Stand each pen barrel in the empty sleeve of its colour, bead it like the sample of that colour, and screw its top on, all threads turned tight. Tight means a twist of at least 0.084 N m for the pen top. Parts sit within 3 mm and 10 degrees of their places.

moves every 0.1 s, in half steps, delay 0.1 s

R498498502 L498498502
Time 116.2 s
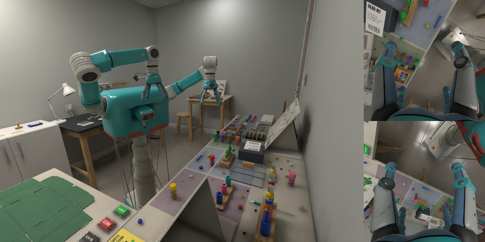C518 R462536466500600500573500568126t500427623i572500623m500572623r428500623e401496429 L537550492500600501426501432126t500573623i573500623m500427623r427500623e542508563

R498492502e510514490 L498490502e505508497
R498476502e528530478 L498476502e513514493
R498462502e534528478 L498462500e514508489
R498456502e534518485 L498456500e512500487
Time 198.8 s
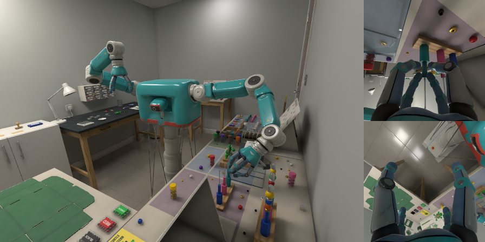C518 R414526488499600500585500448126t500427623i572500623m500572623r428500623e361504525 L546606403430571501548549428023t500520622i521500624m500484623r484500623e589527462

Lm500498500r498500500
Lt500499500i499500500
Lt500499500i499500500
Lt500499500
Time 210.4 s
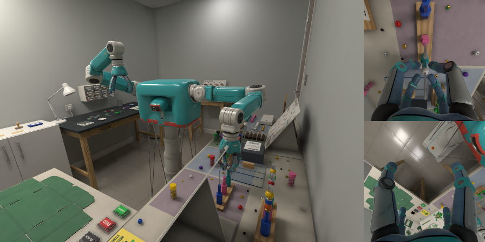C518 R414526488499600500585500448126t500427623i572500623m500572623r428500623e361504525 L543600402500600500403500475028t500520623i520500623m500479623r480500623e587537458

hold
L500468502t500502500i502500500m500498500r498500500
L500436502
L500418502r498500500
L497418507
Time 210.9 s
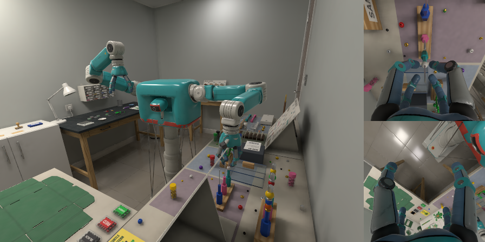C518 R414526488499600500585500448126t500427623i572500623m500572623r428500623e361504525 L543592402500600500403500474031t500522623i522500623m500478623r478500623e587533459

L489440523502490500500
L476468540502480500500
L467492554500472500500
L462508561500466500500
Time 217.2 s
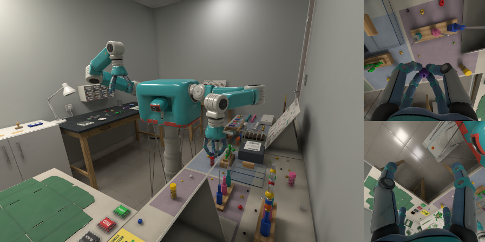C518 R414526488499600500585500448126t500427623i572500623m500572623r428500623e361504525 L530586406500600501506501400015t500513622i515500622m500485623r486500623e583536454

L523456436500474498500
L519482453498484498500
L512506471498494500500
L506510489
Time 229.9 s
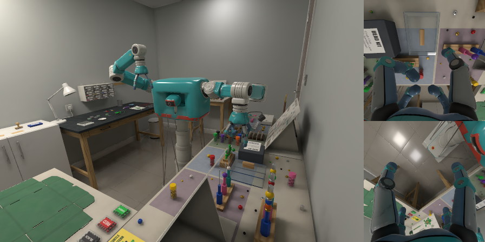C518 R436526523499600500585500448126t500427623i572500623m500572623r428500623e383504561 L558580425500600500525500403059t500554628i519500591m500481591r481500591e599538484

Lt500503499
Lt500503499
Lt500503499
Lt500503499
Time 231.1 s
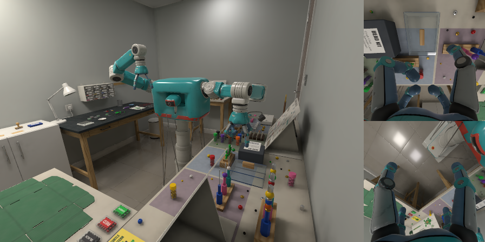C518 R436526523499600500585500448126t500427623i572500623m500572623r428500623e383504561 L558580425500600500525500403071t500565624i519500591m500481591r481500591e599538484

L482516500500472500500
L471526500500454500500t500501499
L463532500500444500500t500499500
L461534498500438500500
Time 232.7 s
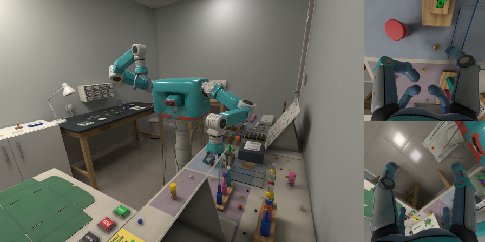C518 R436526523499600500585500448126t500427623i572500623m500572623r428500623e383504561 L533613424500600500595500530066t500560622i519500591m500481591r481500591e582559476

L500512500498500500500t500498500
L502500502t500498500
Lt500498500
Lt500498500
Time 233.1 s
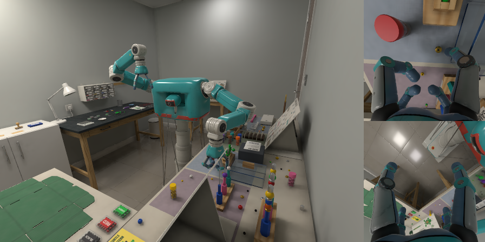C518 R436526523499600500585500448126t500427623i572500623m500572623r428500623e383504561 L533617424500600500595500531064t500558622i519500591m500481591r481500591e582561477

hold
Lt500499500
Lt500499500
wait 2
L507508503
L513518503
L511522504
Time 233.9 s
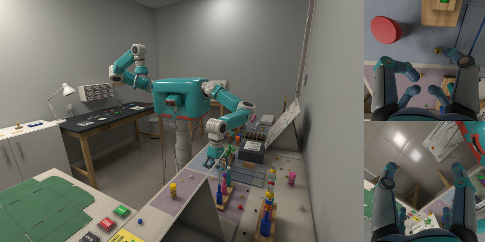C518 R436526523500600500585500448126t500427623i572500623m500572623r428500623e383504561 L534618424500600500595500530061t500555622i519500591m500481591r481500591e582562477

L504520501
L500516502
L500510502
L500504502
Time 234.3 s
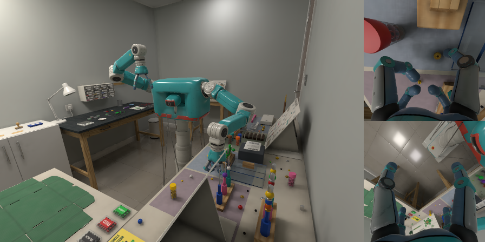C518 R436526523500600500585500448126t500427623i572500623m500572623r428500623e383504561 L535623424500600500595500530061t500555622i519500591m500481591r481500591e583564478

hold
Lt500499500
hold
hold
L500498500
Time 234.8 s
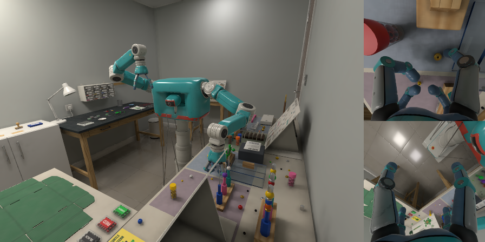C518 R436526523499600500585500448126t500427623i572500623m500572623r428500623e383504561 L535623424500600500595500530061t500555622i519500591m500481591r481500591e583564478

Lt500500499
hold
hold
L497496503t500500501
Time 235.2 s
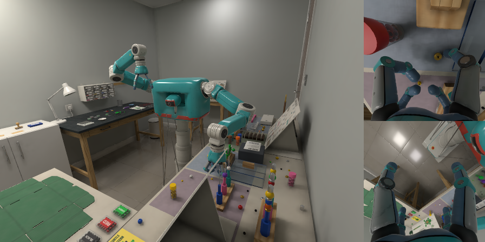C518 R436526523499600500585500448126t500427623i572500623m500572623r428500623e383504561 L535623424500600500595500530061t500555621i519500591m500481591r481500591e583564478

L493494504
L486494503
L484496501t500501500
L484498501
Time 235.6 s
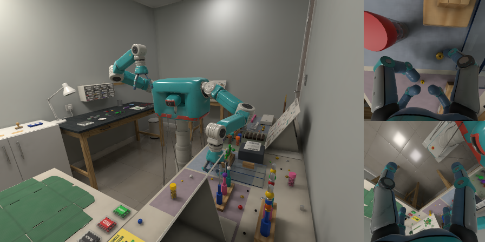C518 R436526523499600500585500448126t500427623i572500623m500572623r428500623e383504561 L532623424500600500595500530061t500555622i519500591m500481591r481500591e582564477

L484496501
L490496502
hold
hold
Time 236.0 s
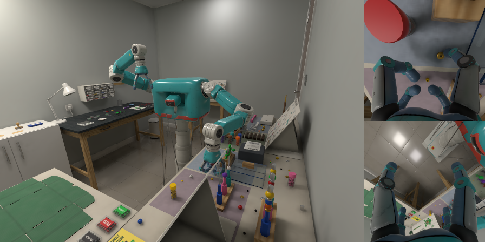C518 R436526523500600500585500448126t500427623i572500623m500572623r428500623e383504561 L530623424500600499595500531062t500556622i519500591m500481591r481500591e579565476

hold
hold
hold
hold
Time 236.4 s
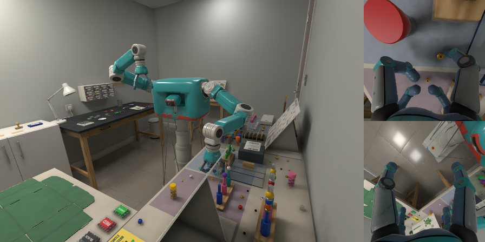C518 R436526523499600500585500448126t500427623i572500623m500572623r428500623e383504561 L530623424500600500595500530062t500556622i519500591m500481591r481500591e579565477

L502498500
L500498498
L491496498
L484496501
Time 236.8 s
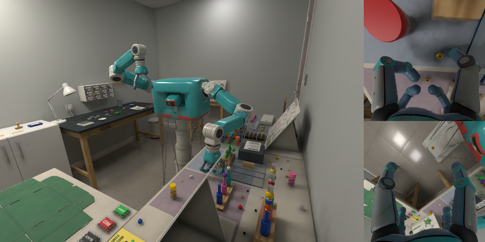C518 R436526523499600500585500448126t500427623i572500623m500572623r428500623e383504561 L529623424500600500595500530062t500556622i519500591m500481591r481500591e579565476

L482498502
L484496501
L490496502
hold
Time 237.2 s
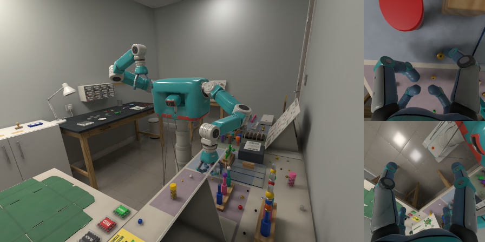C518 R436526523499600500585500448126t500427623i572500623m500572623r428500623e383504561 L526623424500600500595500530062t500556622i519500591m500481591r481500591e576565475

hold
hold
hold
hold
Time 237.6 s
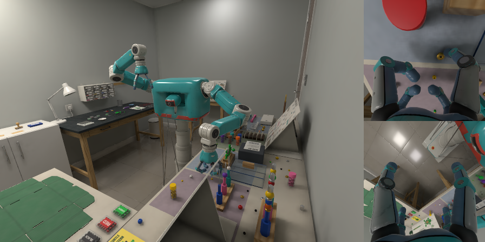C518 R436526523499600500585500448126t500427623i572500623m500572623r428500623e383504561 L525623424500600500595500530062t500556622i519500591m500481591r481500591e576565475

hold
L502498498
L501498496
L491496498
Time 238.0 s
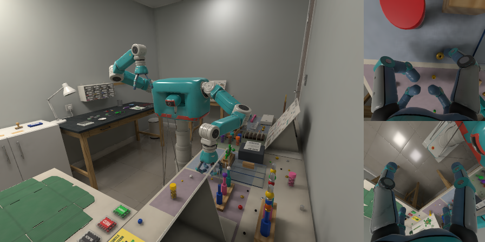C518 R436526523499600500585500448126t500427623i572500623m500572623r428500623e383504561 L526623423500600500595500531062t500556622i519500591m500481591r481500591e576565475

L484496501
L482496504
L482496504
L488498502
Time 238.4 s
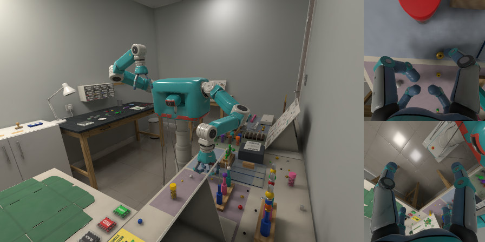C518 R436526523499600500585500448126t500427623i572500623m500572623r428500623e383504561 L522623423500600499595500530062t500556622i519500591m500481591r481500591e574566475

hold
hold
hold
hold
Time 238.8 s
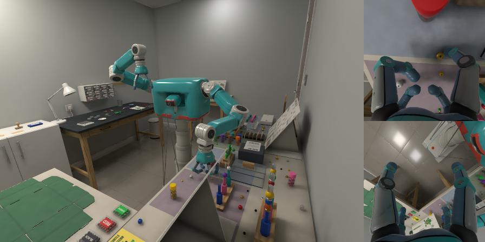C518 R436526523499600500585500448126t500427623i572500623m500572623r428500623e383504561 L521623423500600500595500530062t500556622i519500591m500481591r481500591e573566474

hold
hold
L502496498
L499496496
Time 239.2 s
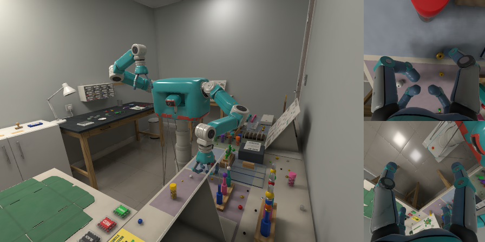C518 R436526523499600500585500448126t500427623i572500623m500572623r428500623e383504561 L521623423500600500595500530062t500556622i519500591m500481591r481500591e573566474

L489498498
L482498504
L481496506
L481496506
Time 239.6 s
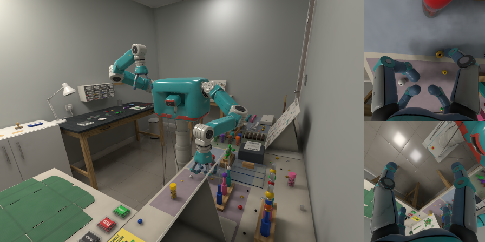C518 R436526523499600500585500448126t500427623i572500623m500572623r428500623e383504561 L519623423500600500595500531062t500556622i519500591m500481591r481500591e571566474

hold
hold
hold
L500496502
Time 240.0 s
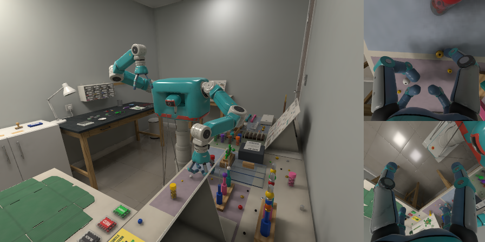C518 R436526523499600500585500448126t500427623i572500623m500572623r428500623e383504561 L517623424500600499595500530062t500556622i519500591m500481591r481500591e569566473

hold
hold
hold
L502488502
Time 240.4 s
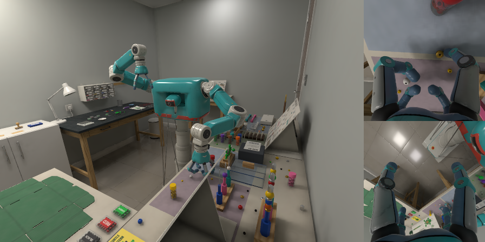C518 R436526523499600500585500448126t500427623i572500623m500572623r428500623e383504561 L516623424500600499595500530062t500556622i519500591m500481591r481500591e569566473

L504478501
L502468500
L498466500
L497476503
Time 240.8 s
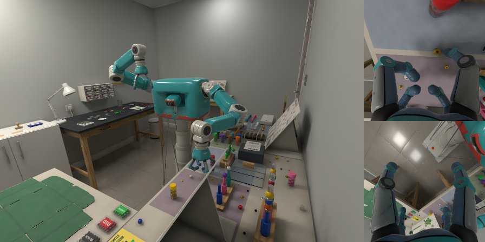C518 R436526523499600500585500448126t500427623i572500623m500572623r428500623e383504561 L517618423500600499595500531062t500556622i519500591m500481591r481500591e570565473

hold
hold
hold
Li501500504m500499503r498500504
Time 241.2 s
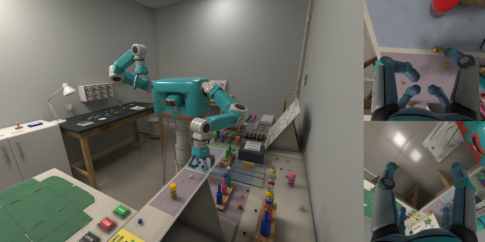C518 R436526523499600500585500448126t500427623i572500623m500572623r428500623e383504561 L516616424500600499595500531062t500556622i519500591m500481591r481500591e570564472

Lt500505501i514500520m500492517r486500520
Lt500511502i544500529m500472531r458500530
Lt500514501i563500518m500458528r433500515
Lt500511500i557500500m500456514r444500501
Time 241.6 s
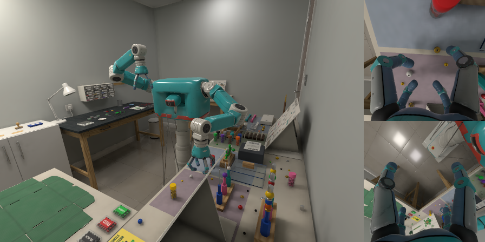C518 R436526523499600500585500448126t500427623i572500623m500572623r428500623e383504561 L516617424500600499595500531086t500564624i545500619m500464617r455500619e570564472

Li535500490m500472502r466500490
Li515500492m500487498r486500492
Li507500495
Li505500496r495500496
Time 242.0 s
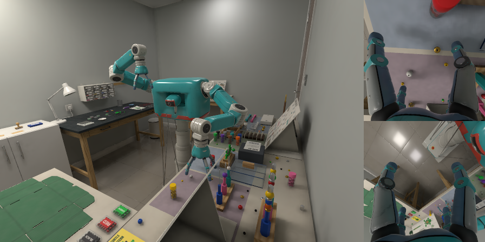C518 R436526523499600500585500448126t500427623i572500623m500572623r428500623e383504561 L516617424500600499595500530126t500573623i592500612m500428624r409500612e570564472

L507480503t500491500m500508500r496500497
L514450507t500488500m500512500e515490501
L516442509500512500500t500489499m500511499e518482500
L514460507500534500500t500492499m500510499
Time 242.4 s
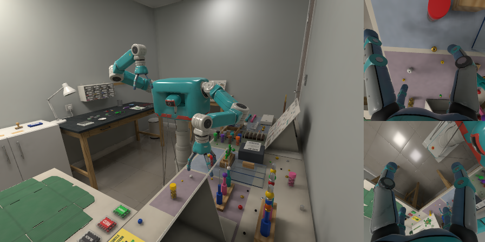C518 R436526523500600500585500448126t500427623i572500623m500572623r428500623e383504561 L518610424500600499596500529112t500563624i596500608m500437624r404500609e571562473

L507478503500552500500t500494500m500511500
L502490502500562500500t500495500m500512500
L502492502500564500500t500495500m500512500
L503492503500564500500t500493500m500512497
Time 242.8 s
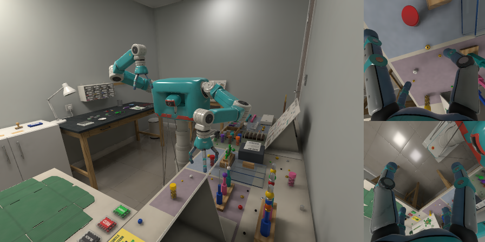C518 R436526523500600500585500448126t500427623i572500623m500572623r428500623e383504561 L519606425500600500599500489091t500555623i596500608m500450623r404500609e574559472

L503492503500564500500t500492500m500512493
L502492502500564500500t500492500m500513489
L504494501498564500500t500492499m500512491
L505494503498564500500t500493497m500511495
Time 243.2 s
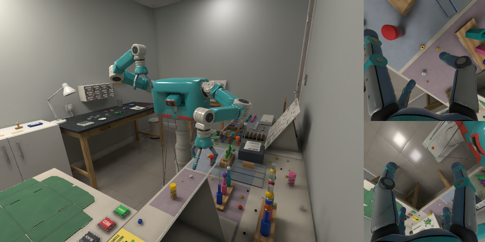C518 R436526523500600500585500448126t500427623i572500623m500572623r428500623e383504561 L520605425500600500582500443065t500545623i596500608m500467615r404500609e575556472

L503494503500564498500t500490493m500511498
L502492502500564500500t500489490m500506499
L502494502500564500500t500488491m500506499
L505494503498564500500t500491495m500504500
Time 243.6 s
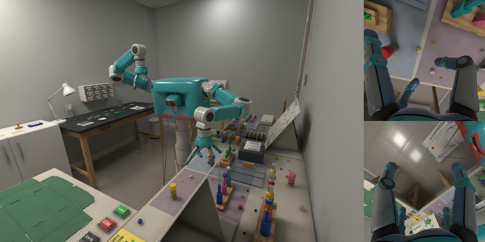C518 R436526523500600500585500448126t500427623i572500623m500572623r428500623e383504561 L521604425500600500546500411042t500532614i596500608m500477611r404500609e576555472

L505494503498564500500t500493498
L505494503500564500500t500495500m500502500
L503496503500564500500t500495500
L505496503500564500500t500497499m500501499
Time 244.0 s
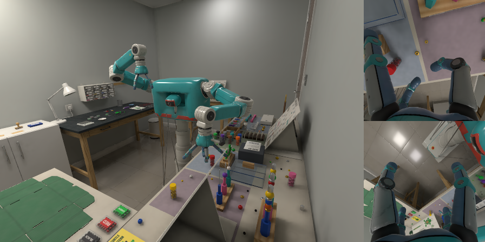C518 R436526523499600500585500448126t500427623i572500623m500572623r428500623e383504561 L521604426500600500498500400029t500523611i596500608m500481611r404500609e577553472

L505496503498564500500t500496498i498500501m500505497r502500502
L505498503498564500500t500500499i499500500m500501500r499500500
L505500505500564498500t500498500i499500501m500503499r502500501
L505500503500564500500t500499501i502500499m500498501r500500499
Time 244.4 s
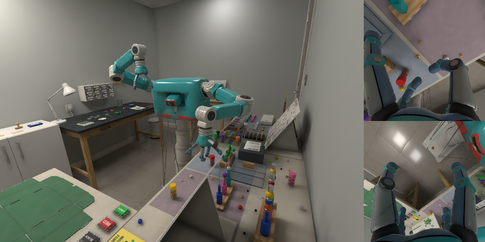C518 R436526524499600500585500448126t500427623i572500623m500572623r428500623e383504561 L522604426500600500451500413024t500520610i595500609m500483610r404500609e578552472

L505498503498564500500t500499500i501500500m500501500r499500499
L505500503498564500500t500499501m500498501r498500498
L505500503500564500500r498500498
L505500503500564500500r498500498
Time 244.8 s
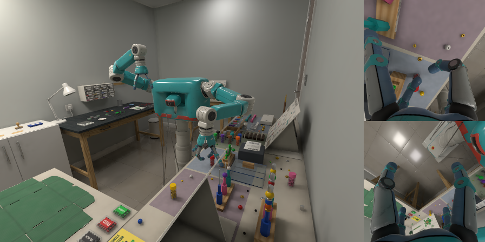C518 R436526524499600500585500448126t500427623i572500623m500572623r428500623e383504561 L523605427500600500415500447023t500519611i596500609m500483610r407500612e579551472

L509518504498550500500r498500498
L518550508500526500500r496500496
L521564510500510500500
L511554506
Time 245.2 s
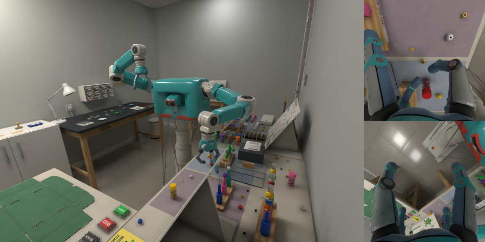C518 R436526524499600500585500448126t500427623i572500623m500572623r428500623e383504561 L526612428500600500403500475023t500518611i596500609m500482611r408500612e581552473

L503534503
L500512502
hold
hold
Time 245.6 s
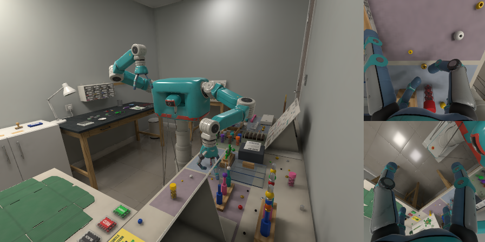C518 R436526523499600500585500448126t500427623i572500623m500572623r428500623e383504561 L526619428500600500403500475023t500518611i596500609m500482611r408500612e581556474

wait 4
L502514502
L504530501
L503530503
L500522502
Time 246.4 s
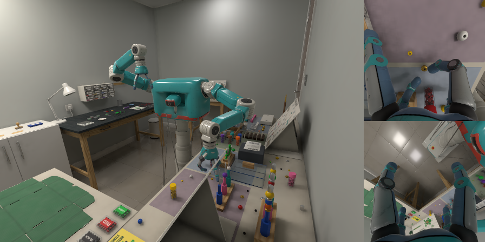C518 R436526524499600500585500448126t500427623i572500623m500572623r428500623e383504561 L527621428500600500403500475023t500518611i596500609m500482611r408500612e581557475

L500516502
L502512502
hold
Lr496500496
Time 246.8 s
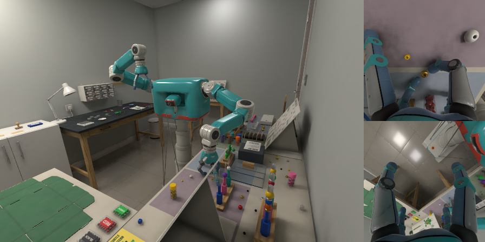C518 R436526523499600500585500448126t500427623i572500623m500572623r428500623e383504561 L527626428500600500403500475023t500518611i596500609m500482611r407500612e581559475

Lt500501500
Lm500499501r495500496
Lt500496500m500503501r496500496
L500496502m500504500r497500497
L500494502t500495500m500504500r498500498
L500494500t500496500m500505500
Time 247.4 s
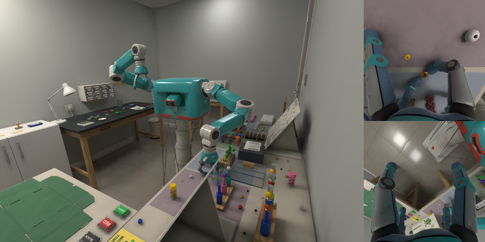C518 R436526524499600500585500448126t500427623i572500623m500572623r428500623e383504561 L527626429500600500403500475017t500515611i596500609m500484611r406500611e581559475

Lt500496500m500505500
Lt500496500m500505500
Lt500499500m500501500
Lt500499498m500503497r498500498
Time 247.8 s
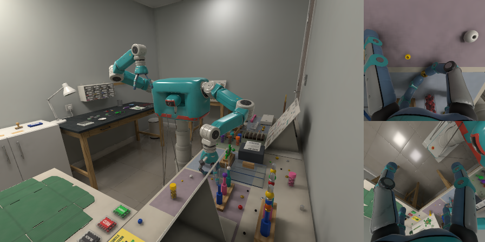C518 R436526524499600500585500448126t500427623i572500623m500572623r428500623e383504561 L527626428500600500403500475010t500511612i596500609m500488612r406500611e581559475

Lt500497497i497500503m500506496r501500501
Li495500504r503500502
Li495500504r504500503
Lt500496498i495500504m500506497r504500503
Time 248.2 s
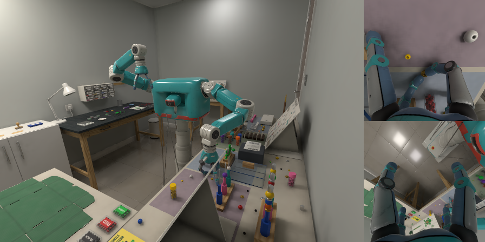C518 R436526524499600500585500448126t500427623i572500623m500572623r428500623e383504561 L527626428500600500403500475009t500511611i592500612m500489611r409500613e581559475

Li495500504r506500504
Li495500504m500506496
Li494500504r506500504
Li496500503r506500504
hold
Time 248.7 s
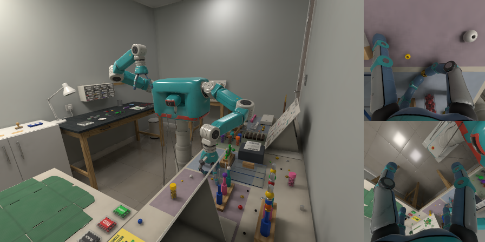C518 R436526524499600500585500448126t500427623i572500623m500572623r428500623e383504561 L527626428500600500403500475009t500511611i588500615m500489611r412500615e581559475

L500498502
L502490502
L502478502
L500462500r505500503
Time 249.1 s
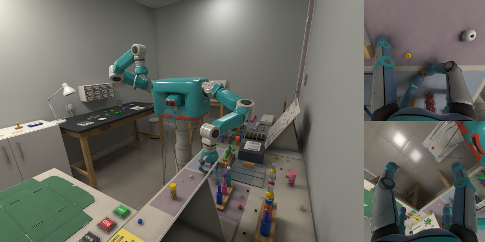C518 R436526523499600500585500448126t500427623i572500623m500572623r428500623e383504561 L527624429500600500403500475009t500511611i586500617m500489611r416500618e581558475

L500446500
L500424502r504500502
L500406502
L500394500
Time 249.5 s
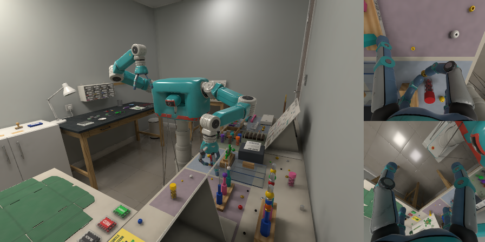C518 R436526523499600500585500448126t500427623i572500623m500572623r428500623e383504561 L527614428500600499403500475009t500511611i585500617m500489611r420500620e583553474

L505390495r502500501
L514396481
L524406460
L538424439
